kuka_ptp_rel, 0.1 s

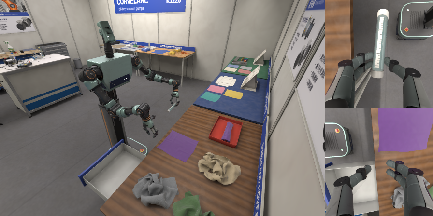R joints 24 -9 93 -2 -108 2, 555 -153 956, 14 12 -98, 99 -1 14, 34, tips 0 -26 145, 12 25 146, -12 25 146. L joints -1 46 92 64 -84 -2, 437 410 881, 10 -31 -95, -99 2 -11, 22, tips 0 20 145, 12 -19 147, -12 -20 146. Torso joints 799. Base. Camera 1072 -778 1716, -46 70 -55, 84 55 -2

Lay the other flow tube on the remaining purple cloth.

R: PTP_REL {A1 0.26, A2 0.03, A3 -0.38, A4 0.05, A5 0.14, A6 0.05}
R: GRIP(34.1)
L: PTP_REL {A1 2.00, A2 -3.27, A3 0.82, A4 -3.39, A5 -1.84, A6 1.24}
L: GRIP(7.2)
